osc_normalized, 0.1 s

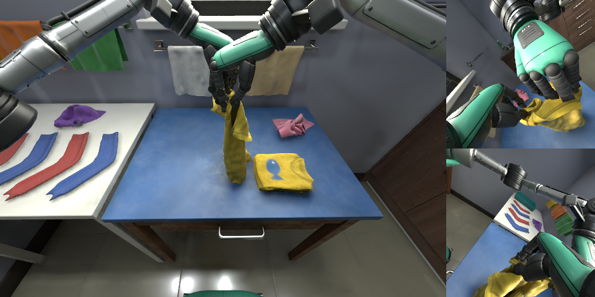R 485 -8 1043, 1 11 -99, 12 99 11, 0, tips 14 36 125, 21 50 125, 4 52 126, -12 47 122, -27 49 110. L 599 -6 1040, 1 -15 -99, -12 98 -15, 0, tips 17 -47 124, 23 -61 126, 2 -49 125, -12 -48 122, -28 -50 109. Base. Head 0 33. Camera 182 0 1219, 70 0 -71, 0 -100 0

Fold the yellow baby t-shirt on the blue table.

[0.003, 0.047, -0.042, -0.011, -0.001, 0.018, 1.00, 0.000, 0.000, 0.000, 0.000, 0.000, 0.000, 0.000, 0.000, 0.000, 0.000, 0.000, 0.000, 0.000, 0.000, 0.000, 0.000, 0.049, -0.041, 0.000, 0.000, 0.000, 1.00, 0.000, 0.000, 0.000, 0.000, 0.000, 0.000, 0.000, 0.000, 0.000, 0.000, 0.000, 0.000, 0.000, 0.000, 0.000, 0.000, 0.000, 0.000, 0.000, 0.000]
